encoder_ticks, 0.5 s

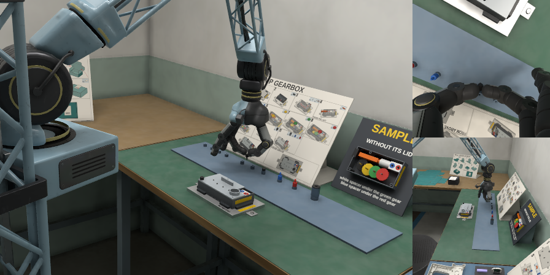R joints 26 47 24 100 -29 38 -83, 740 -108 75, 1 -1 -100, -12 99 -1, 4, tips 0 -16 158, 30 98 175, 0 11 160, -30 97 176. Torso joints 539. Camera -465 -759 579, 79 53 -32, 57 -82 5
2346,2588,2318,3183,1718,2481,1098,4,0,-16,158,30,98,175,0,11,160,-30,97,176,539

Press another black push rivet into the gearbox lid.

2388,2501,2297,3369,1713,2379,1131,0,0,-9,155,30,96,176,0,2,155,-30,95,176,539
